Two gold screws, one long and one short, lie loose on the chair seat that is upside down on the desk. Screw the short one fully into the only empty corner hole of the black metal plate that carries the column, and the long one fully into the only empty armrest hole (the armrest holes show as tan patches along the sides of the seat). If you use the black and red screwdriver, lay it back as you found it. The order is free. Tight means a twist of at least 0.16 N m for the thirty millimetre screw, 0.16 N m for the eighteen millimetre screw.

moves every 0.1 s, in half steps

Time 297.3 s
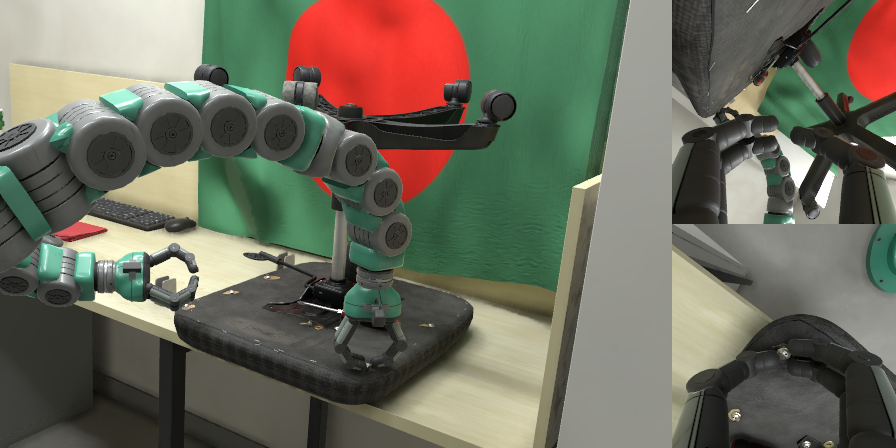C515 R525635527500600500401500486007t500487630i512512631m488510631e480534495 L447613566598499522484430570011t500515630i512487631m488486631e371563514

R500500500500512500500i500500499m500495500
R504500501500574498500t500503498i500498499m500499499
R506500501500614500500t500507496i500494497m500497497
R506500501500626500500t500511494i500491496m500495496
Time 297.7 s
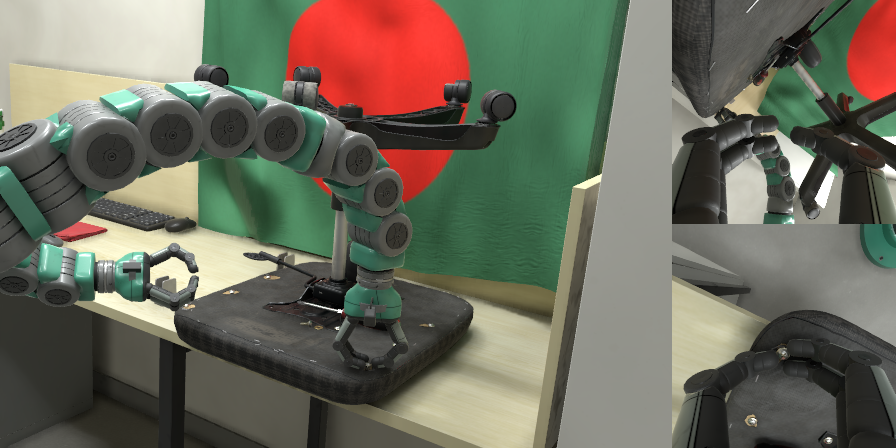C515 R525635527500600500402500518004t500487629i512510630m488506629e480534495 L447613566598499522484430570011t500515630i512487631m488486631e371563514

R506500499500626500500t500511494i500490495m500494496
R504502499500628500500t500509496
R505504497500628500500t500505498i500493498m500498500
R505506495500628500500t500503500i500496500m500501502
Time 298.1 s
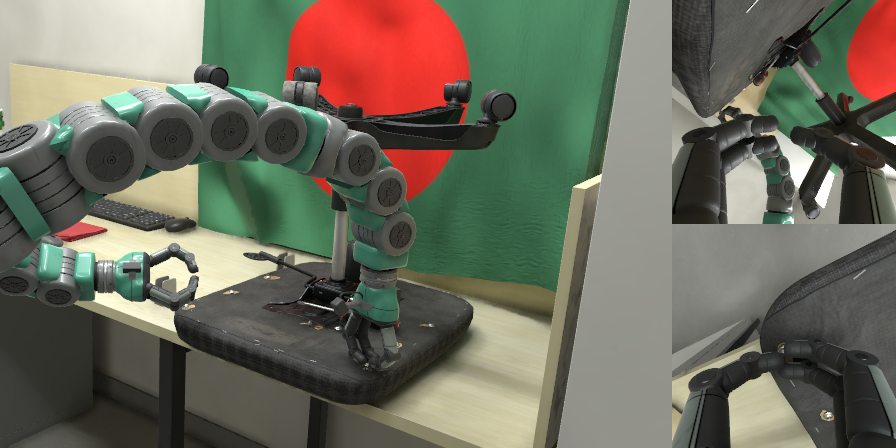C515 R526635526500600500452500588000t500491627i512508628m488501627e481534494 L447613566598499522484430570011t500515630i512487631m488486631e371563514

R503506494500628500500t500500501i500498501m500503503
R503506494500628500500
R501506494498626500500
R501506494498624500500
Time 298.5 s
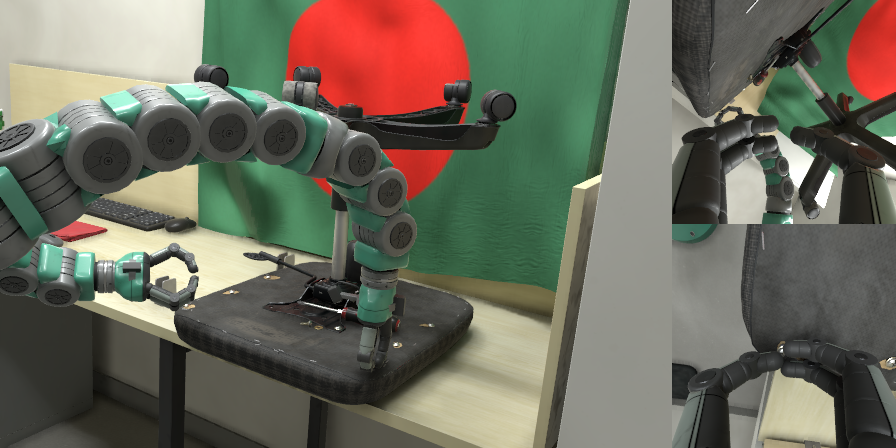C515 R526634525500600500529500596000t500491627i512507629m488504629e481534494 L447613566598499522484430570011t500515630i512487631m488486631e371563514

R499506494500622500500
R497506493500620498500
R497506493498620500500
R497506495498622500500
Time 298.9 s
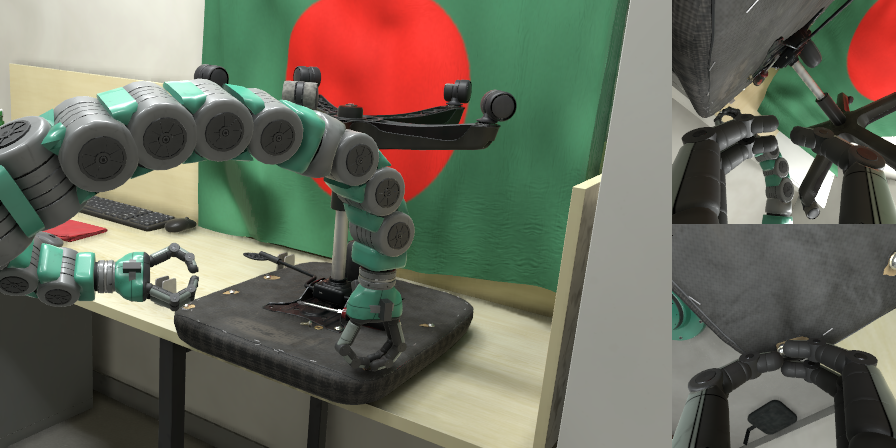C515 R525634525500600500595500531000t500490628i512507629m488504630e480534493 L447613566598499522484430570011t500515630i512487631m488486631e371563514

R495508495500622500500
R494508497500622500500
R494508497500622500500
R494508499500622500500
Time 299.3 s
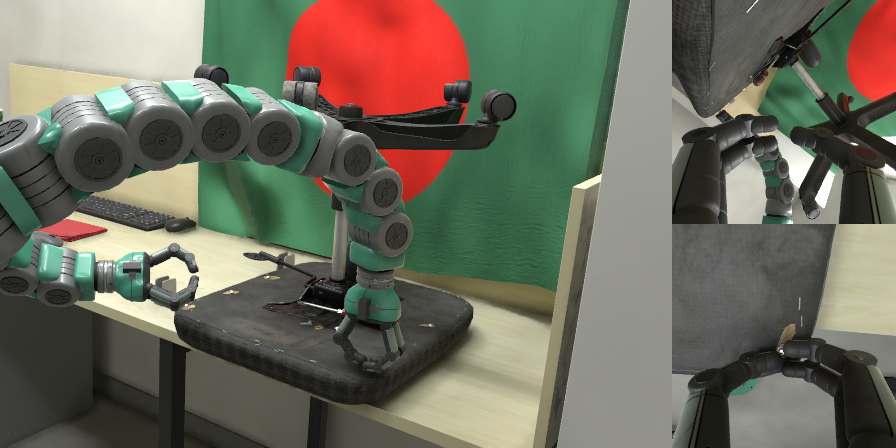C515 R524634525500600500586500448000t500490628i512507629m488504630e479534493 L447613566598499522484430570011t500515630i512487631m488486631e371563514

R494508499500622500500
R496508501500622502500
R496508501498622502500
R497508504498622500500
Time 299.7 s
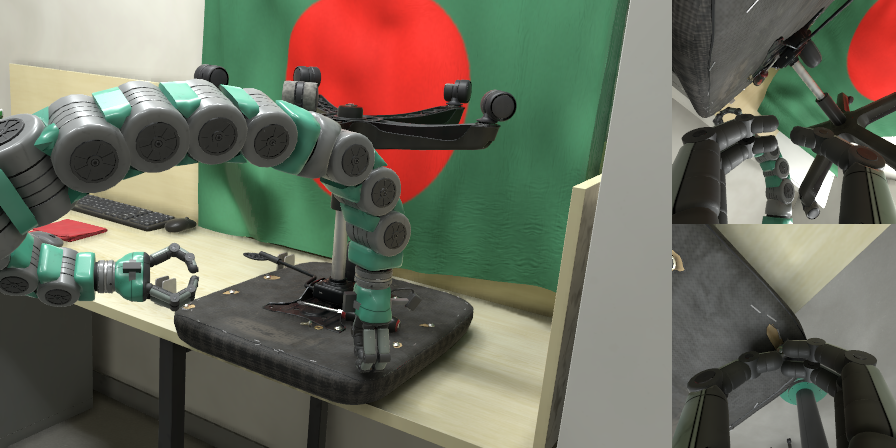C515 R524634525500600500517500401000t500490628i512507629m488504630e478535494 L447613566598499522484430570011t500515630i512487631m488486631e371563514

R497508504500620500500t500501500
R498508502500582500500i500499500e502504502
R498508500500530502500t500499500i500501500
R499508496498460502500t500498500m500502500
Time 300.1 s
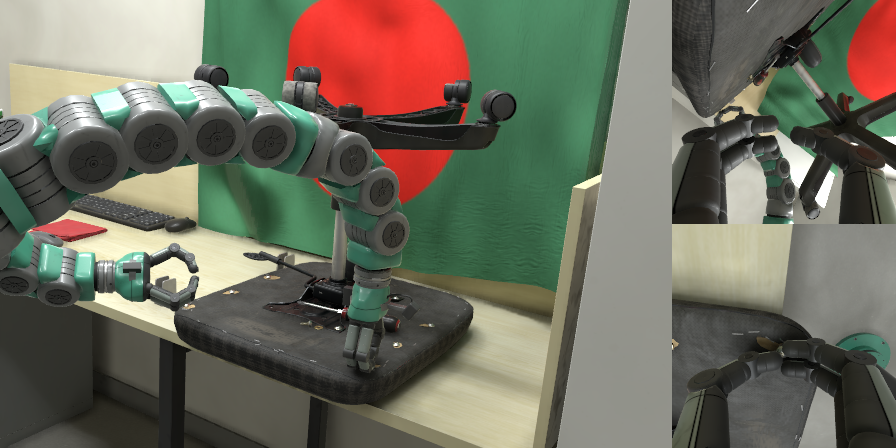C515 R524635526500600500461500408000t500490627i512507629m488504630e478535494 L447613566598499522484430570011t500515630i512487631m488486631e371563514

R497506493500408500500t500498500i500503500m500503500 L500500500
R500506492500380500500t500497501i500503501m500503500
R502506492500376500500t500496501i500505501m500504500
R503506494500376500500t500496501
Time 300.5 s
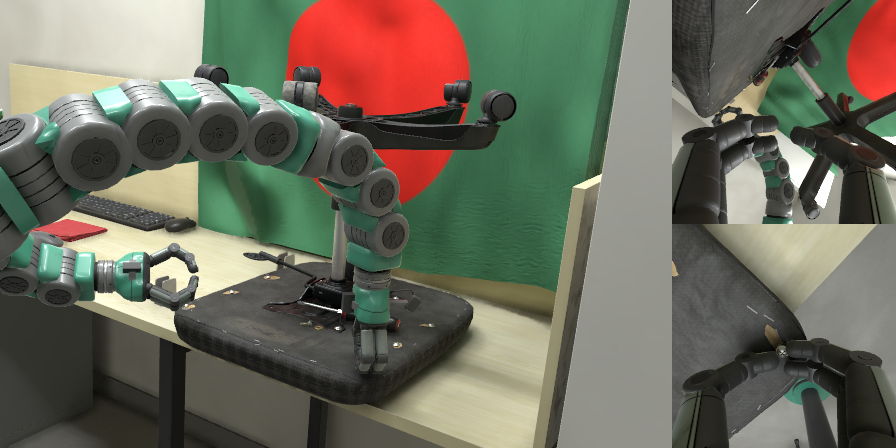C515 R524635525500600500532500405006t500486627i512511629m488507630e478534493 L447613566598499522484430570011t500515630i512487631m488486631e371563514

R503504494500376502500i500504500
R505500497500378502500t500498500i500501500
R507500497500378500500t500500501i500501501m500505501
R506500499500378500500t500501501
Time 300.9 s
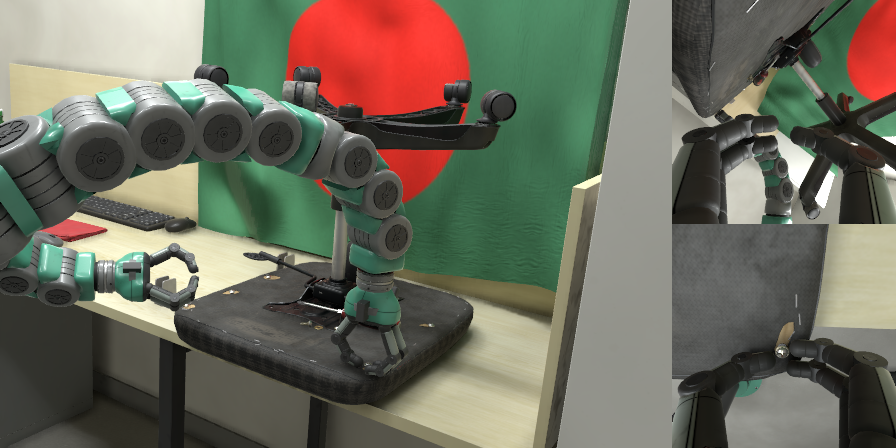C515 R525635524500600500593500463012t500483628i512514629m488510630e479534493 L447613566598499522484430570011t500515630i512487631m488486631e371563514

R506500499500378500500
R506500501500378500500
R506498503500378500500m500501500
R506500503500378500500
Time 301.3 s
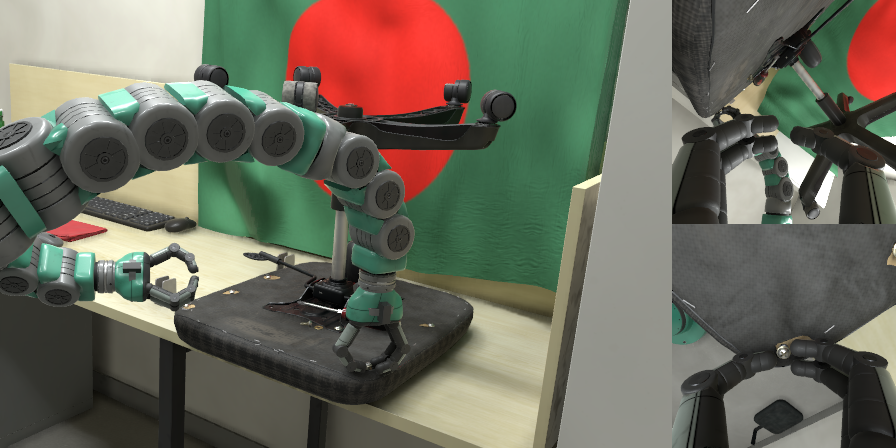C515 R526636524500600500593500536013t500484629i512514630m488514631e480534493 L447613566598499522484430570011t500515630i512487631m488486631e371563514

R506500503500380500500
R503500505500380500500
R501498506500380500500
R501498506500378502500
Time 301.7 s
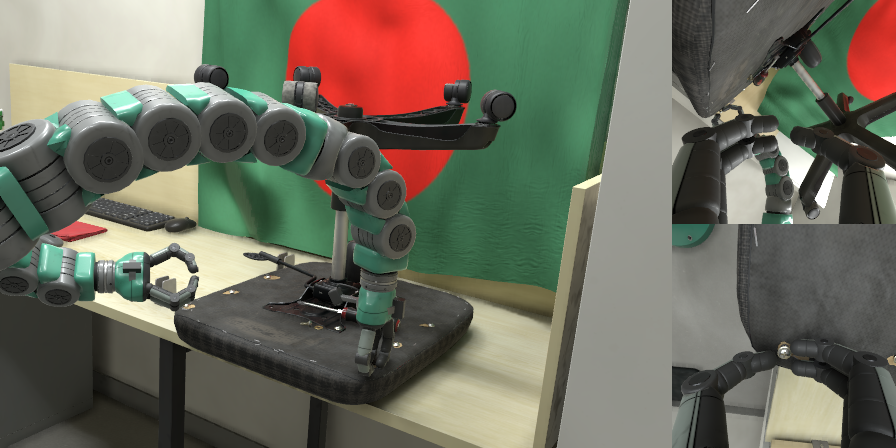C515 R526635525500600500524500597013t500484629i512514630m488514631e481535494 L447613566598499522484430570011t500515630i512487631m488486631e371563514

R499500506500376502500
R499500506500374500500
R497500506500372500500
R495500505500372500500
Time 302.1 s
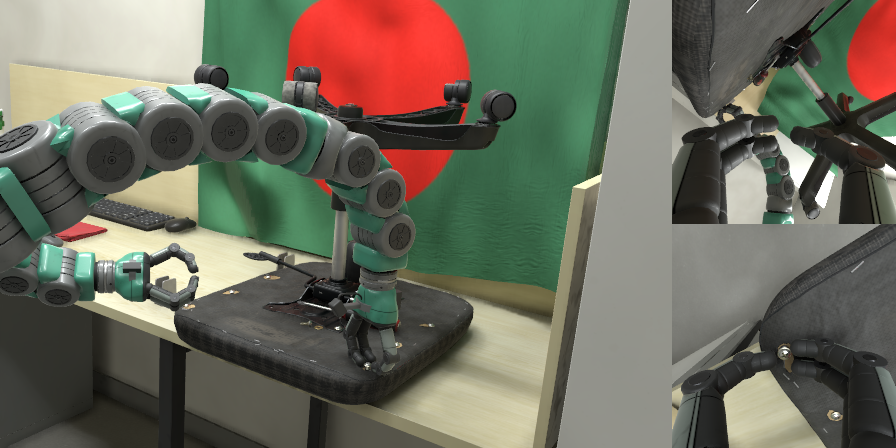C515 R526635526500600499440501580013t500484629i512514630m488514631e481535495 L447613566598499522484430570011t500515630i512487631m488486631e371563514

R495500503500374500500
R493500503500374500500
R494500501500372502500
R494500499500388502500
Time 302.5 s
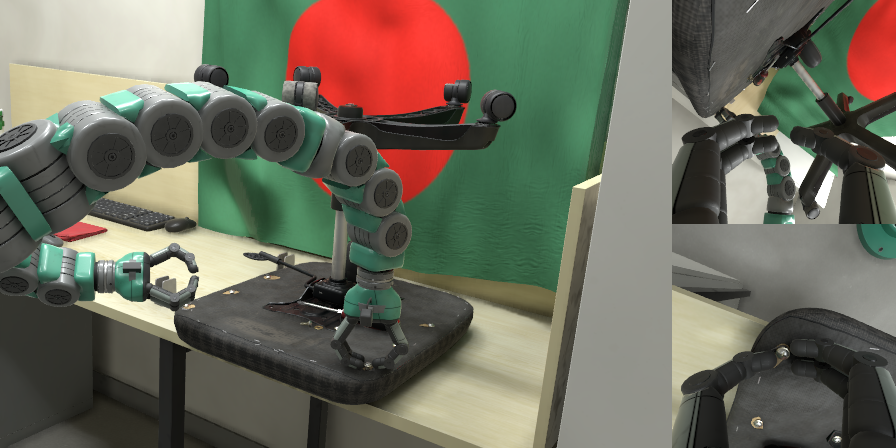C515 R525635527500600500401500514013t500484629i512514630m488514631e480534495 L447613566598499522484430570011t500515630i512487631m488486631e371563514

R496500499500432500500
R498500500
hold
hold
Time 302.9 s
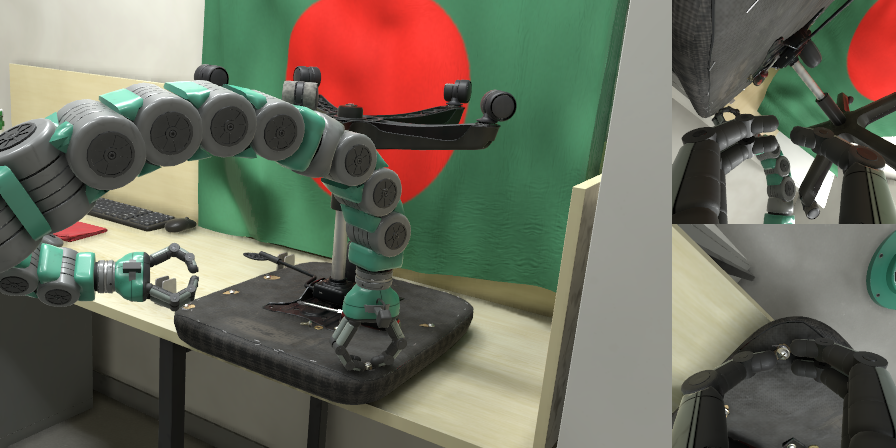C515 R524635527500600500404500473013t500484629i512514630m488514631e480534495 L447613566598499522484430570011t500515630i512487631m488486631e371563514

R500500500t500504500i500497500m500496500
R500498502500510502500t500505500i500496500m500495500
R502498502502552502500t500500501i500496500m500495500
R504498501500598500500i500496500m500495500
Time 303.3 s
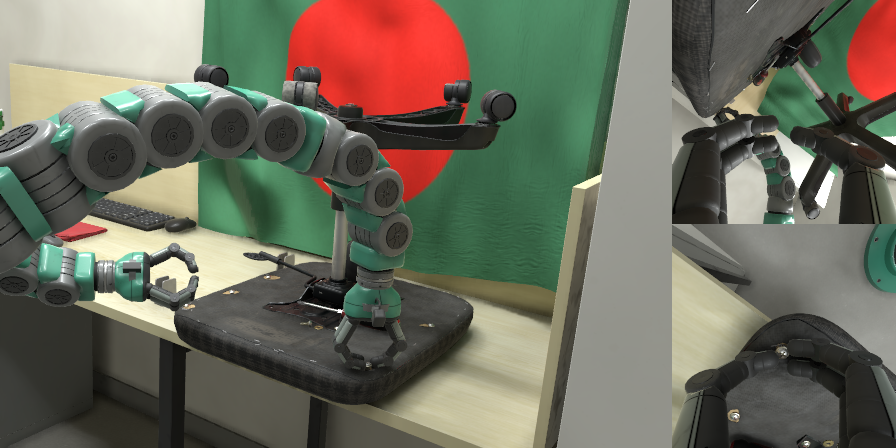C515 R525635527499600500400499496008t500486630i512511630m488510631e480534495 L447613566598499522484430570011t500515630i512487631m488486631e371563514

R506500499500622500500i500501500m500495500
R506500499500626500500t500501499i500500501m500498500
R507500497500626500500t500505497i500497498m500498498
R507500497498628500500t500509494i500493496m500496496
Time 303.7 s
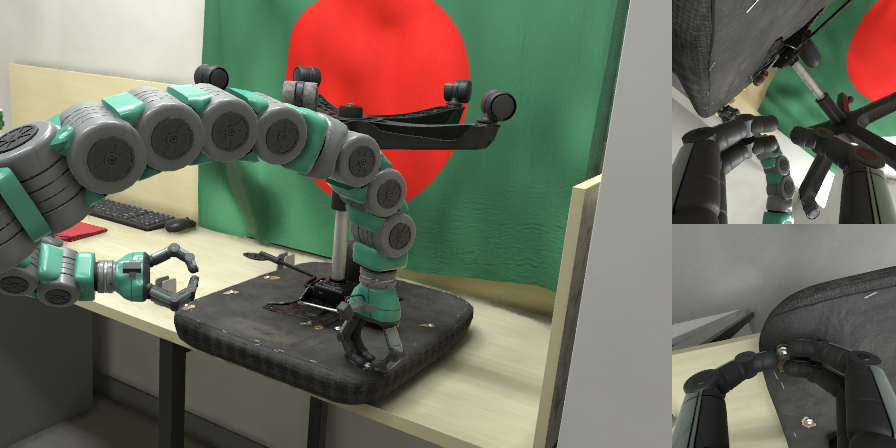C515 R526635527499600500434499575004t500487629i512510630m488506630e481534495 L447613566598499522484430570011t500515630i512487631m488486631e371563514

R505500495498628500500t500511493i500490494m500493495
R503502494500628500500t500508496i500492496m500495497
R501504494500628500500t500505498i500494499m500498500
R501504494498626500500t500502500i500496500m500502502
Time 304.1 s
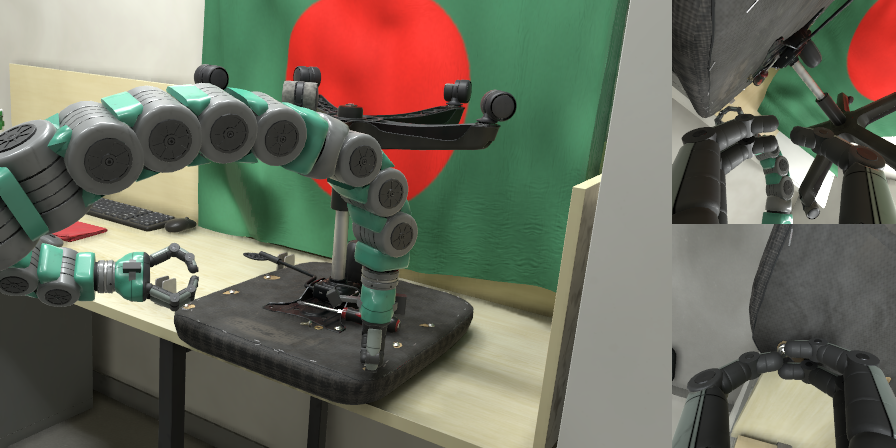C515 R526635526499600500507500600000t500490627i512508628m488501627e481535494 L447613566598499522484430570011t500515630i512487631m488486631e371563514

R499504494498626500500t500500501i500498501m500504503
R499504494500622500500
R497506493500622500500
R497506495498622500500
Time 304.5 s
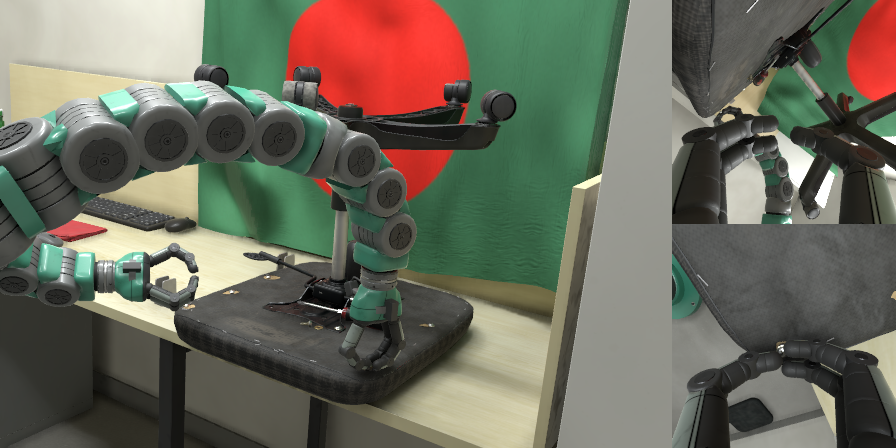C515 R526635525500600500587500550000t500490628i512508629m488505629e480534493 L447613566598499522484430570011t500515630i512487631m488486631e371563514

R495506495498622500500
R494506497500622500500
R494506497500622500500
R494506499500622502500
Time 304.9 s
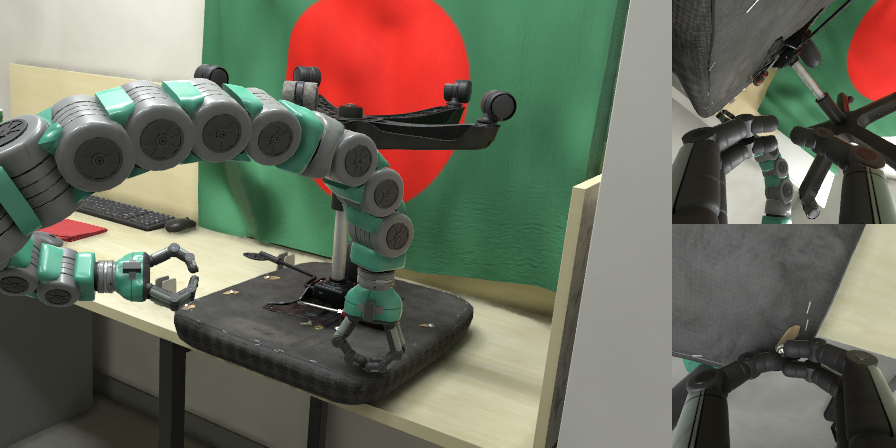C515 R525635524500600500594500467000t500489628i512508629m488505629e479534493 L447613566598499522484430570011t500515630i512487631m488486631e371563514

R494506501498620502500
R494506501498620500500
R495506503498622500500
R495506503500622500500
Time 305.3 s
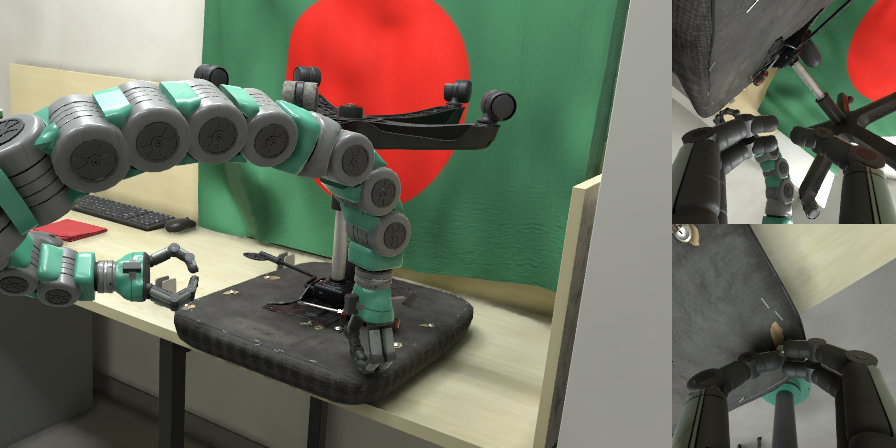C515 R524635525500600500537500407000t500489628i512508629m488505629e478534493 L447613566598499522484430570011t500515630i512487631m488486631e371563514

R497506504500622500500
R499506504500624502500
R499506504500604502500
R498506502498558500500t500501500i500499500
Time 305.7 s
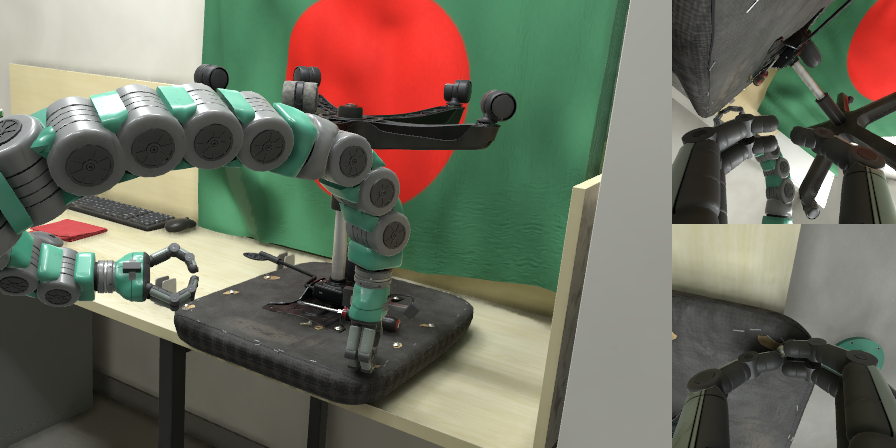C515 R524635526500600501462501407000t500489628i512508629m488505629e477536494 L447613566598499522484430570011t500515630i512487631m488486631e371563514

R498506498498496500500t500499500i500501500m500501500
R499506496500432502500t500498500i500502500m500502500
R499506494500390502500t500497500i500503500m500503500
R500506492500376500500t500497500i500503500m500504500
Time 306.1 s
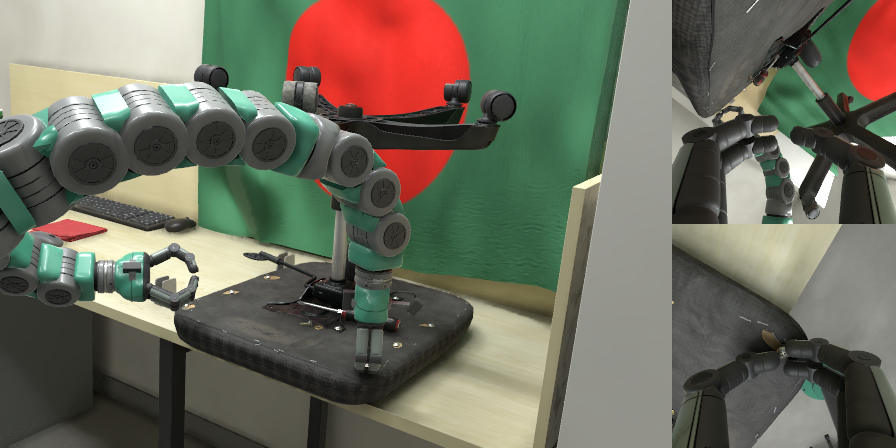C515 R524635525500600500511500401005t500487628i512510629m488507629e478535494 L447613566598499522484430570011t500515630i512487631m488486631e371563514

R500504492500376500500t500496500i500504500
R501502494500378500500t500496500
R505500497500378500500t500498500
R507500497500378500500t500501501i500501501m500504501
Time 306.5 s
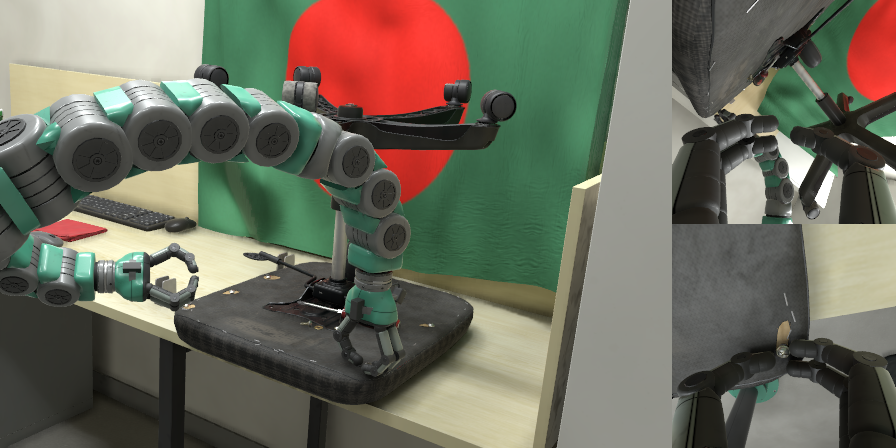C515 R524635524500600500583500444011t500483628i512513629m488510630e479534493 L447613566598499522484430570011t500515630i512487631m488486631e371563514

R507500497502380502500i500501501m500505501
R506500499502378500500t500501501i500501501
R506500501500378500500t500500501
R506500503500378500500
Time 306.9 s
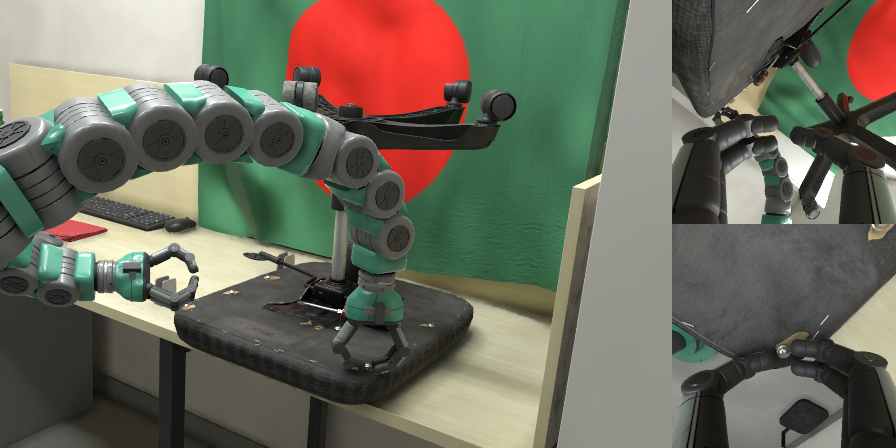C515 R525635524500600500597501526013t500484629i512514630m488514631e480534493 L447613566598499522484430570011t500515630i512487631m488486631e371563514

R506500503500380500500
R506498503502380500500
R503498507502378500500
R503500505500376500500
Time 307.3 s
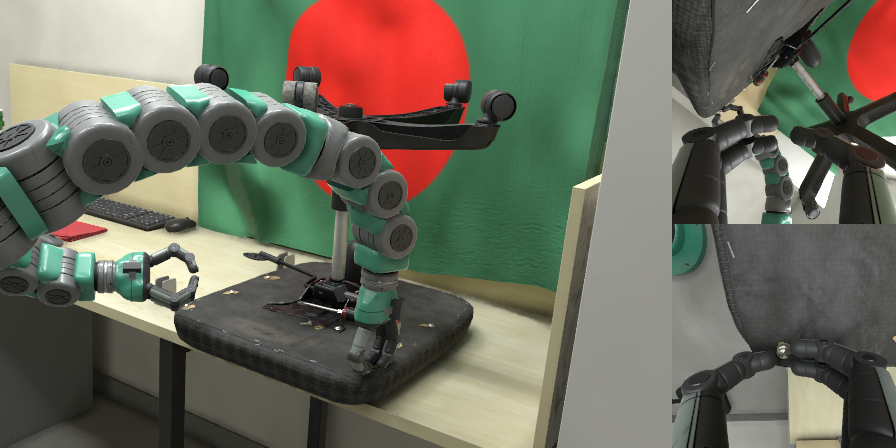C515 R526635525499600500544500590013t500484629i512514630m488514631e481535494 L447613566598499522484430570011t500515630i512487631m488486631e371563514

R501500504500374500500
R499500506500374500500
R498500508502374500500
R497500506500372500500
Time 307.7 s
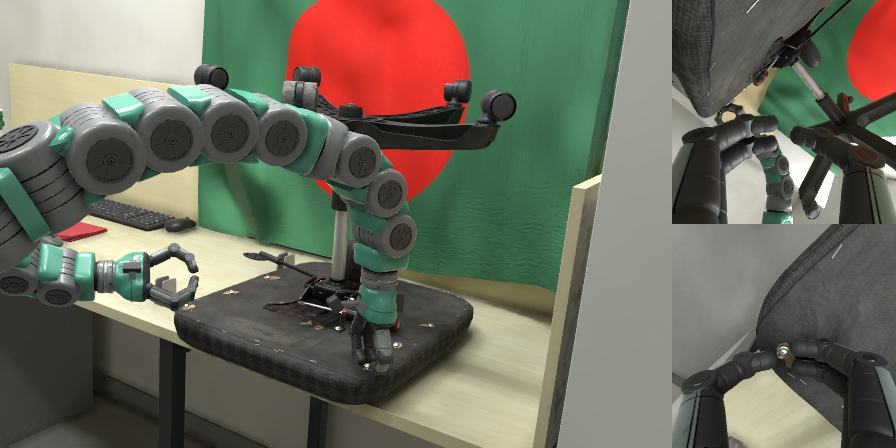C515 R526635526499600500458500591013t500484629i512514630m488514631e481535495 L447613566598499522484430570011t500515630i512487631m488486631e371563514

R497500506500372500500
R495500503500372500500
R493500503502372500500t500502500i500499500m500498500
R494500501502374500500t500505500i500496500m500495500
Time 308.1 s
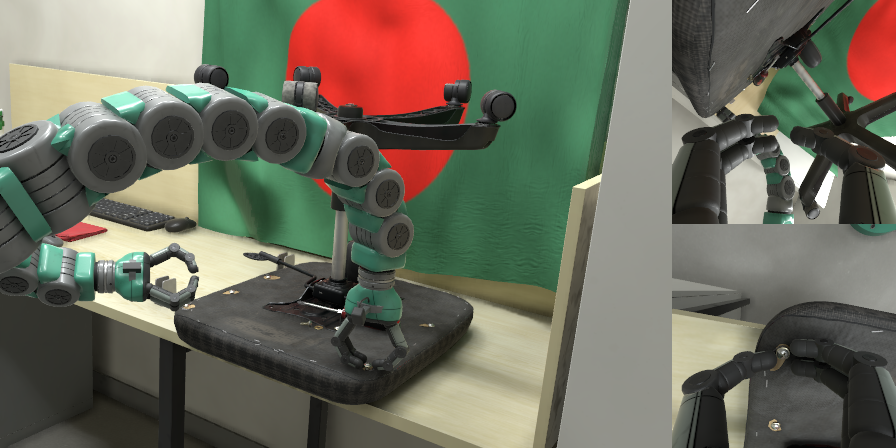C515 R525635527500600500403500523012t500485629i512514630m488513631e481534495 L447613566598499522484430570011t500515630i512487631m488486631e371563514

R494500501500376500500t500505500
R496500499500414500500t500499500i500496500m500495500
R498500500500466500500i500501500m500495500
R500500498500534500500i500501500m500495500
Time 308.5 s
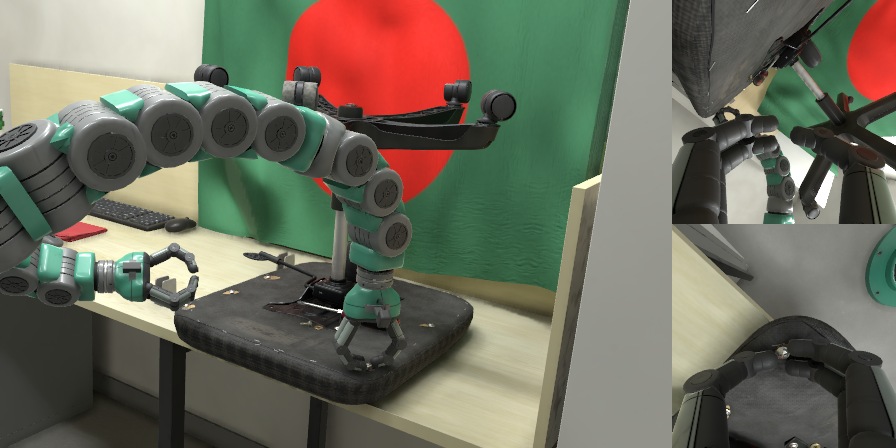C515 R524635527500600500403500477007t500485630i512512631m488507631e480534495 L447613566598499522484430570011t500515630i512487631m488486631e371563514

R504500501500588500500t500502499i500498499m500500499
R506500501500618500500t500507497i500494498m500498498
R506500499500626500500t500511494i500491496m500495496
R507500497500628500500t500511494i500491496m500493496
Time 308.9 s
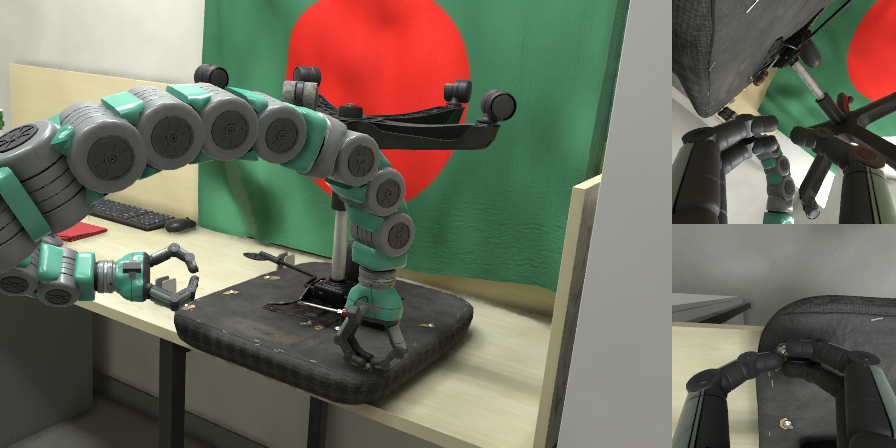C515 R525635527500600500411500546001t500489628i512510630m488505629e481534495 L447613566598499522484430570011t500515630i512487631m488486631e371563514

R505502497500628500500t500508497
R505504495498628500500t500505498i500495499m500499500
R503504494498626500500t500502500i500497500m500502502
R503504494500626500500t500500501i500498500m500503502
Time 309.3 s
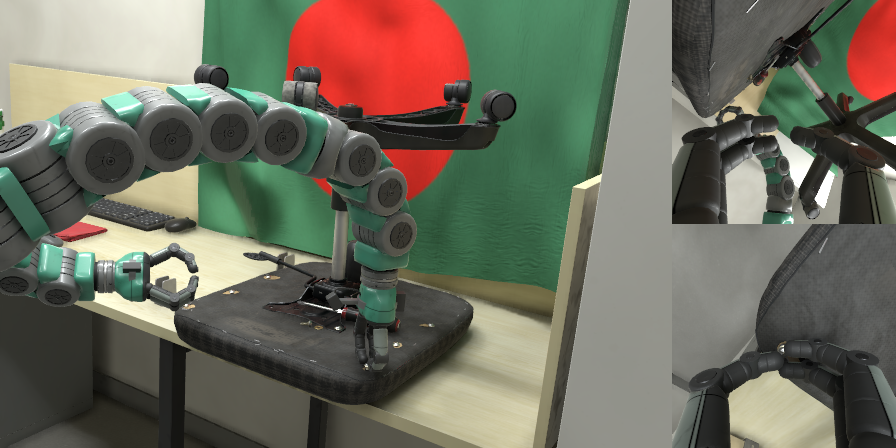C515 R526635526500600500491500600000t500491628i512508629m488502628e481534494 L447613566598499522484430570011t500515630i512487631m488486631e371563514

R501504494500628500500
R501506494500626500500
R499506494500624500500
R497506493500622500500
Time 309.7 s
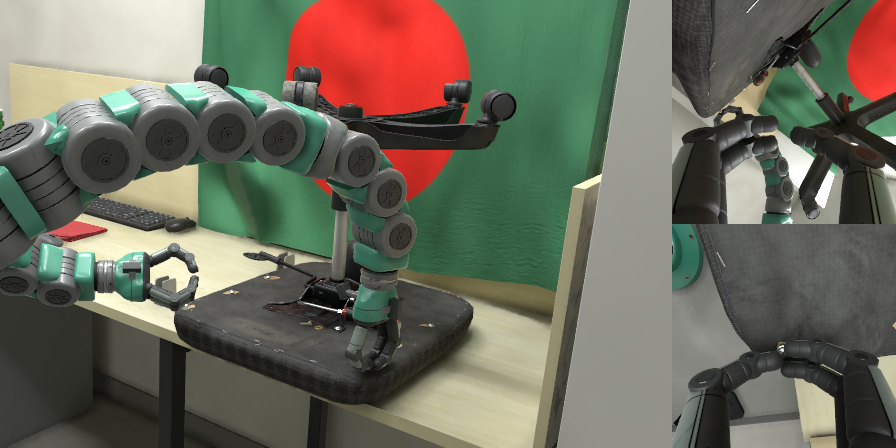C515 R526635525500600500563500578000t500490628i512508629m488504629e480534493 L447613566598499522484430570011t500515630i512487631m488486631e371563514

R497506493498622500500
R497504495498622500500
R496506497500622500500
R494506497500622500500
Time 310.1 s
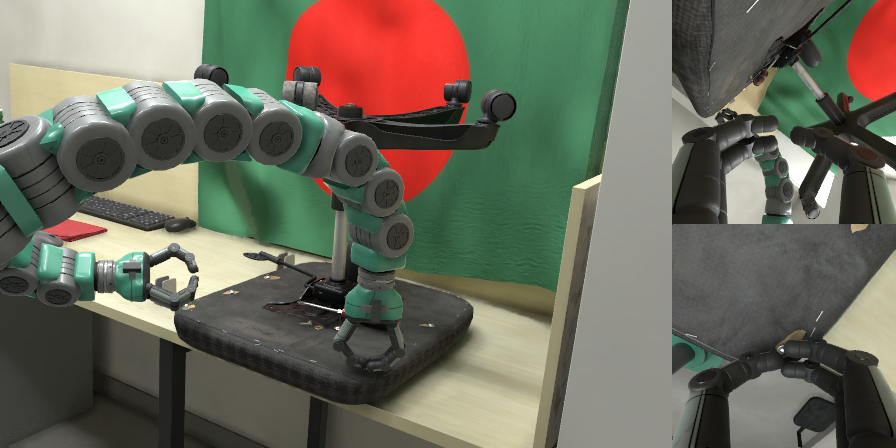C515 R525635524500600500600500503000t500490628i512508629m488504629e480534493 L447613566598499522484430570011t500515630i512487631m488486631e371563514

R494506497500622502500
R494506499500620502500
R496506501498622500500
R496506501498622500500
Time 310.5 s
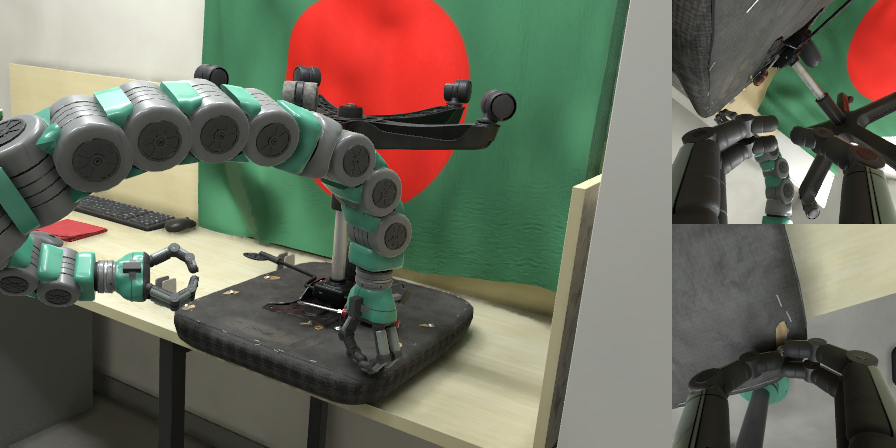C515 R524635525500600500560500420000t500490628i512508629m488504629e479534493 L447613566598499522484430570011t500515630i512487631m488486631e371563514

R496506501500622500500
R497506504500622500500
R497506504500624502500
R499506504500612502500t500501499
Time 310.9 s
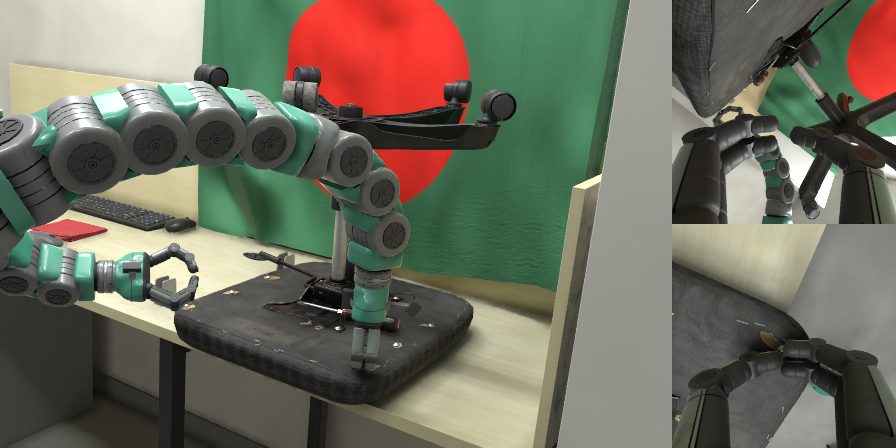C515 R524635526500600501478501403000t500490628i512508629m488504629e478535494 L447613566598499522484430570011t500515630i512487631m488486631e371563514

R500506502498566502500t500501500i500499500
Rt500499500i500501500m500501500
R498506498500502500500t500498500i500502500m500502500
Rt500497500i500503500m500503500
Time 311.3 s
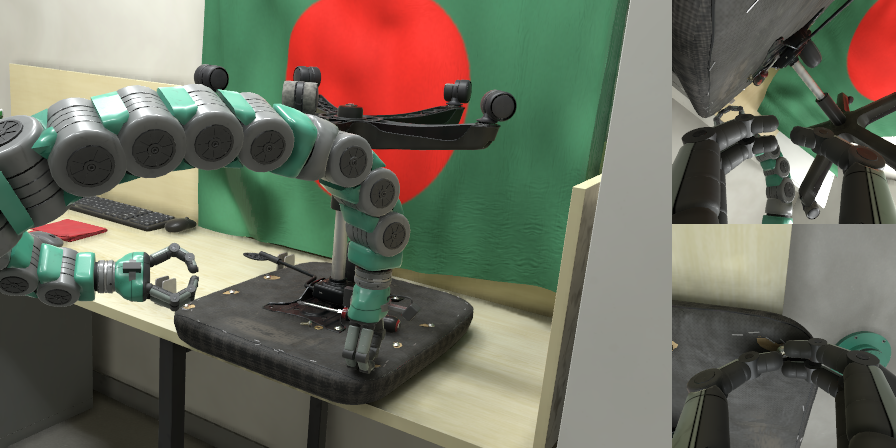C515 R524635526500600500460500409000t500490627i512508628m488505629e477536495 L447613566598499522484430570011t500515630i512487631m488486631e371563514

Rt500496501i500504501m500503500
Rt500495501i500505501m500504500
Rt500495501i500505501
R498502498500468500500
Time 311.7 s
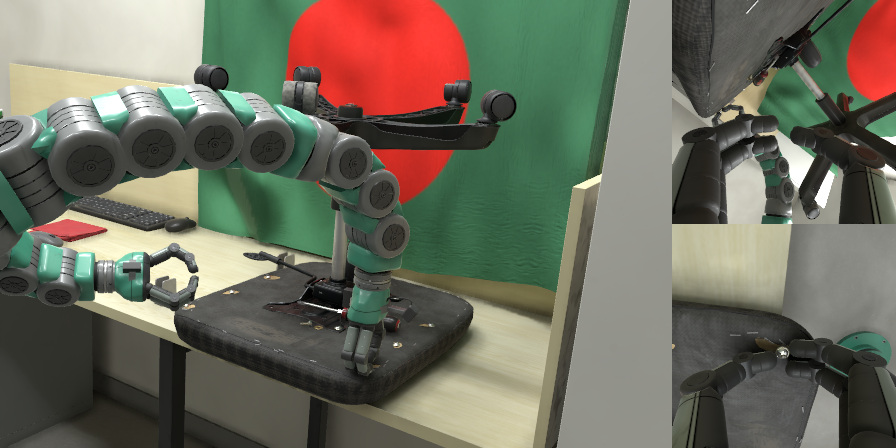C515 R524635526500600500460500408009t500485628i512513629m488509629e477536494 L447613566598499522484430570011t500515630i512487631m488486631e371563514

R499500496500420500500t500500501i500501501m500504501
R500498492500386500500m500505501
R501498494500378500500i500500501
R503500494500378500500m500503501
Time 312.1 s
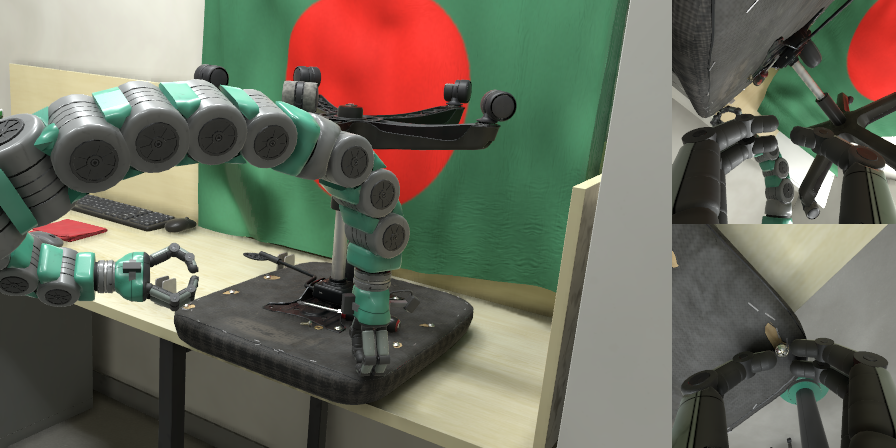C515 R523635525500600500536500407012t500484629i512514630m488513630e478535493 L447613566598499522484430570011t500515630i512487631m488486631e371563514

R505500495500380500500
R507500497500378500500
R507500497502380500500
R506500499502378500500
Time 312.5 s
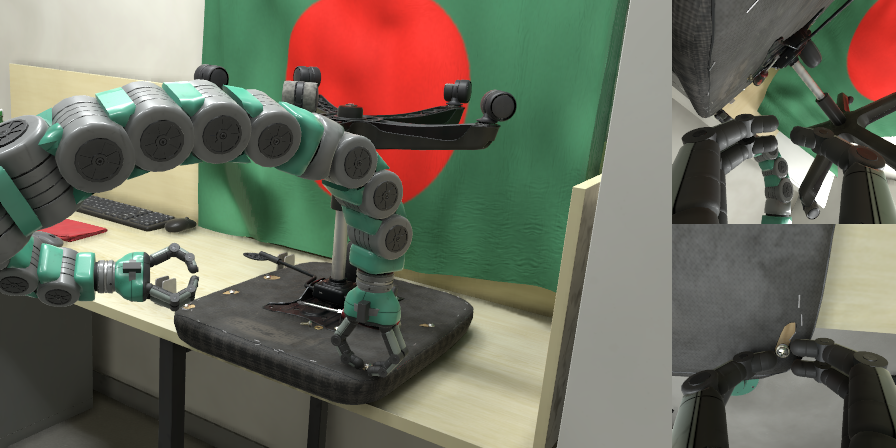C515 R524636524500600500590500456013t500485629i512514630m488514630e479534493 L447613566598499522484430570011t500515630i512487631m488486631e371563514

R506498499502378500500
R506500503500378500500
R506500501500380500500
R506500503500380500500
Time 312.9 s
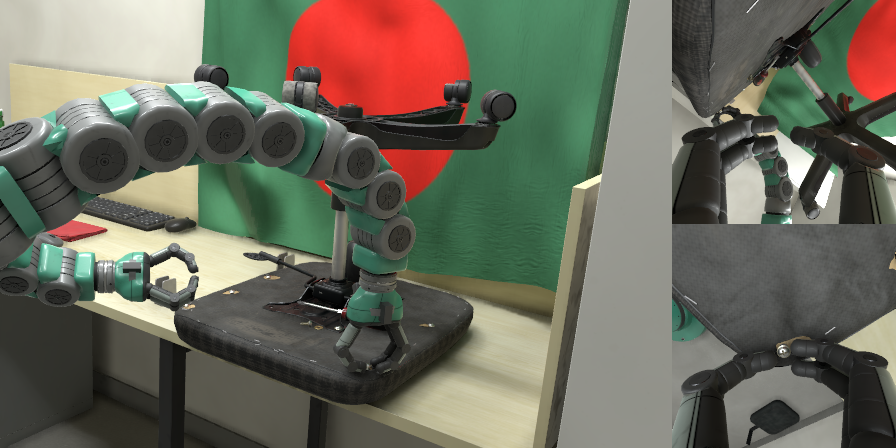C515 R526635524500600500587501549013t500485629i512514630m488514630e480535493 L447613566598499522484430570011t500515630i512487631m488486631e371563514

R505498505502378500500
R503500507502378500500
R503500505500376500500
R501500506500374500500
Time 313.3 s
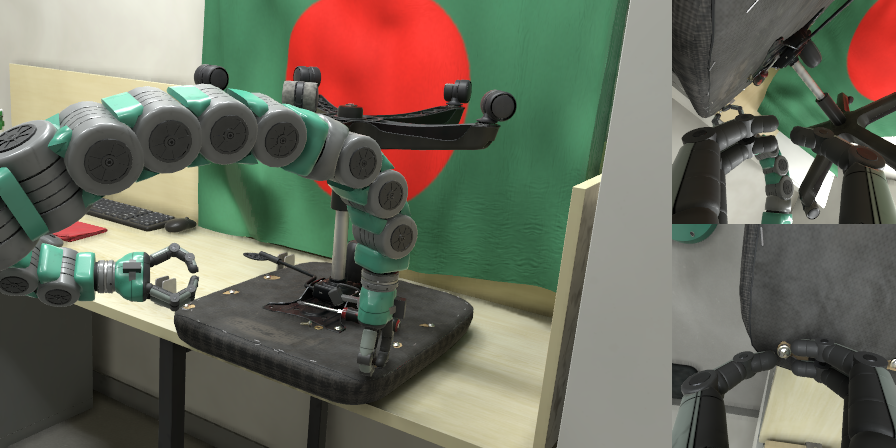C515 R526635525500600500519500598013t500485629i512514630m488514630e481535494 L447613566598499522484430570011t500515630i512487631m488486631e371563514

R499500506500374500500
R497500506502374500500
R497500506502372500500
R497500506500372500500
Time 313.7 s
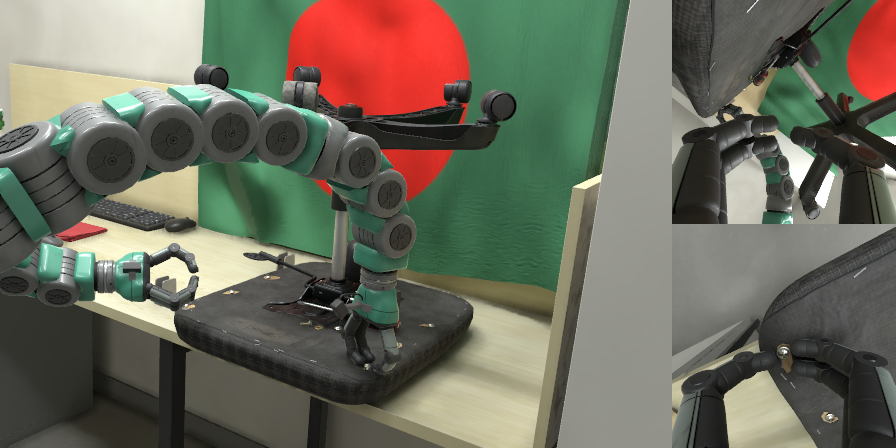C515 R526635527499600500435499576013t500485629i512514630m488514630e481535495 L447613566598499522484430570011t500515630i512487631m488486631e371563514

R495500503500372500500
R494500501500372500500t500503500i500497500m500498500
R494500501502374500500t500505500i500495500m500495500
R494500501502382500500i500495500
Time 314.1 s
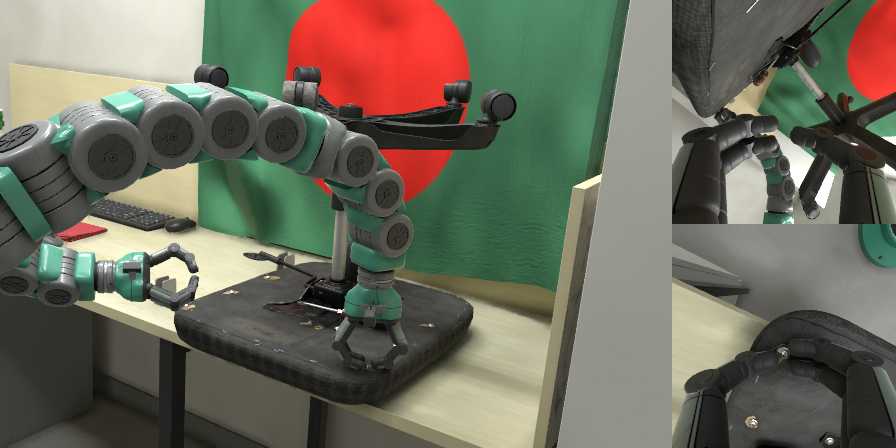C515 R525635527499600500400499497008t500487629i512511631m488512630e480534495 L447613566598499522484430570011t500515630i512487631m488486631e371563514

R496500499500424500500t500499500i500495500m500495500
R498500500500478500500i500501500m500495500
R502500500500546500500i500501500
R504500501500596500500t500501500i500499499m500501500
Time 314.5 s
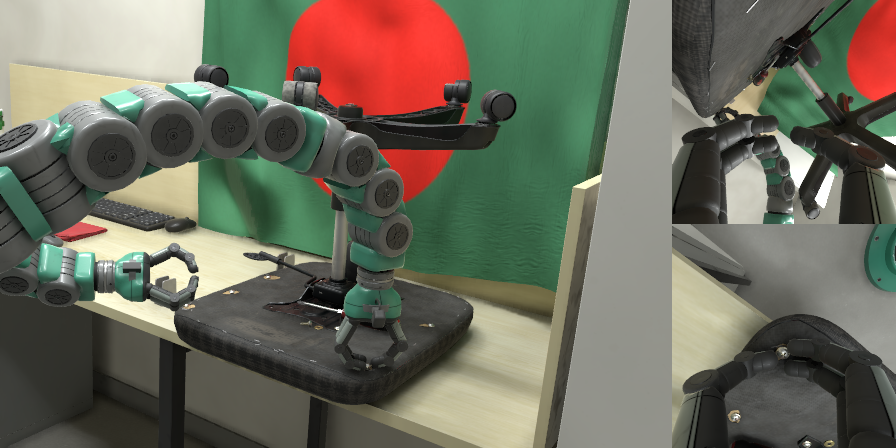C515 R525635527499600500400499496007t500485629i512511631m488507630e480534495 L447613566598499522484430570011t500515630i512487631m488486631e371563514

R506500501500622500500t500505498i500495498m500499499
R506500499500626500500t500509495i500491496m500495497
R507500497498628500500t500511493i500490495m500492495
R505502497498626500500t500508496i500491496m500495497
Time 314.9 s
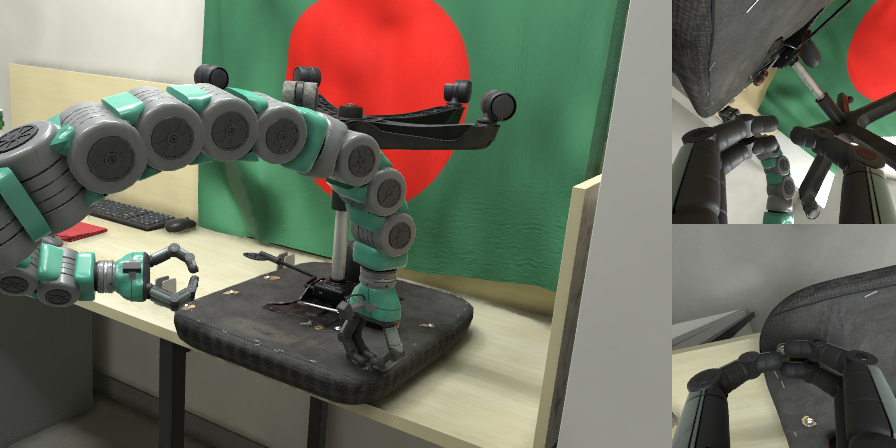C515 R526635527499600500434500575000t500490627i512508629m488502627e481534495 L447613566598499522484430570011t500515630i512487631m488486631e371563514

R505504495500628500500t500504499i500494499m500499500
R503504494500628500500t500502500i500496500m500502502
R503504493500628500500t500500501i500497500m500503502
R502504492498628500500
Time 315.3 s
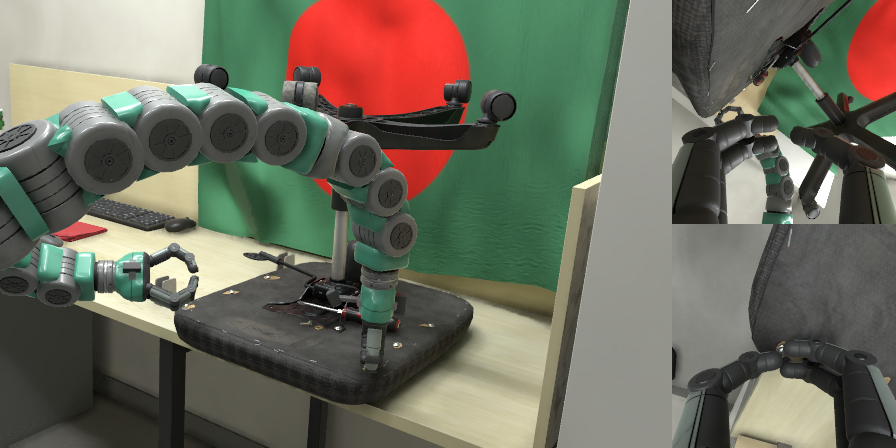C515 R526635526499600500507500600000t500490628i512508630m488503628e481534494 L447613566598499522484430570011t500515630i512487631m488486631e371563514

R500504492498626500500
R499504494500622500500
R497506493500620500500
R497506493500622500500
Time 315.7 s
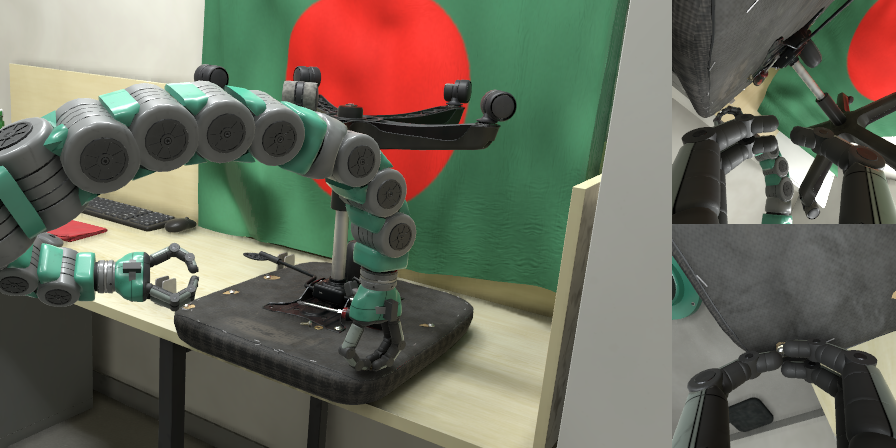C515 R526635525500600500581500559000t500490628i512507630m488504629e480534493 L447613566598499522484430570011t500515630i512487631m488486631e371563514

R495504493498622500500
R495506495498620500500
R494506497500620500500
R494506497500622500500
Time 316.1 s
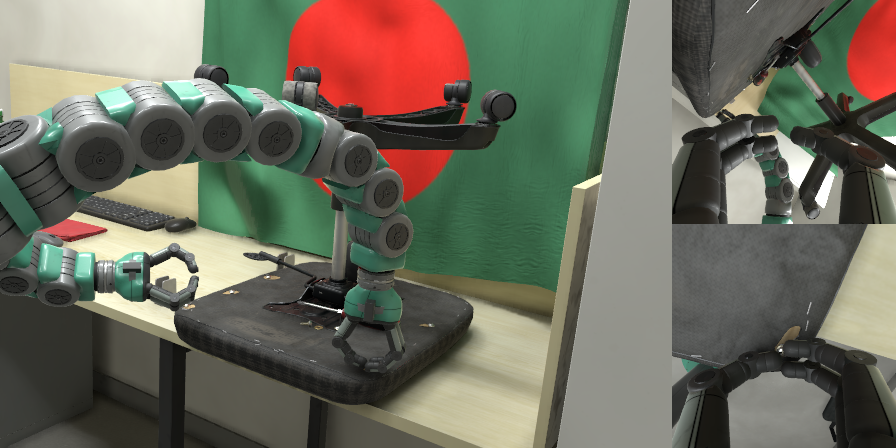C515 R525635524500600500595500468000t500489628i512507630m488504629e479534493 L447613566598499522484430570011t500515630i512487631m488486631e371563514

R494506499500622502500
R494506501500622502500
R494506501500622500500
R495506503498622500500
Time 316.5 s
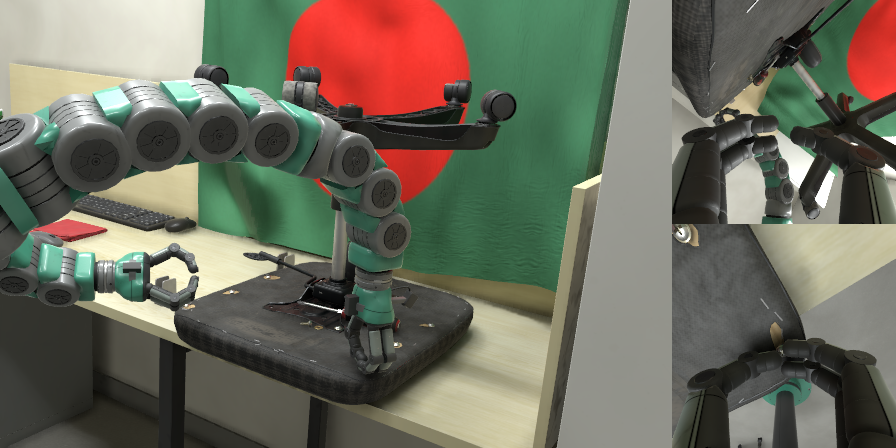C515 R524635525500600501547501412000t500489628i512507630m488504629e479534493 L447613566598499522484430570011t500515630i512487631m488486631e371563514

R497506504498622502500
R497506504498624502500
R499506504500604500500t500501500i500499500
R500506502500558500500t500500499i500499500
